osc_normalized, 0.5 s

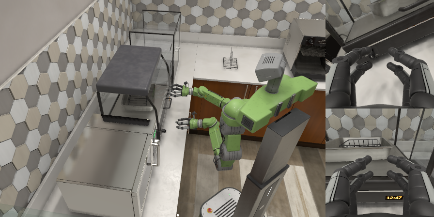R 819 49 1082, 72 69 -6, 70 -72 4, 30, tips 19 -23 147, 18 23 147, -18 23 147, -18 -23 146. L 529 194 1013, 77 58 -26, 48 -80 -36, 32, tips 18 24 146, 18 -24 146, -18 -23 147, -18 24 147. Camera -510 1090 2323, 62 -45 -65, -59 -81 0

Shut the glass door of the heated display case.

[0.057, 0.049, -0.036, 0.002, -0.013, -0.009, 0.52, 0.000, 0.000, 0.000, 0.000, 0.000, 0.000, 0.000, -0.009, -0.002, 0.000, 0.000, 0.000, -0.002, -0.005, 0.002, 0.000, 0.000, 0.000, 0.49, 0.000, 0.000, 0.000, 0.000, 0.000, 0.000, 0.000, 0.000, 0.000, 0.000, 0.000, 0.000]
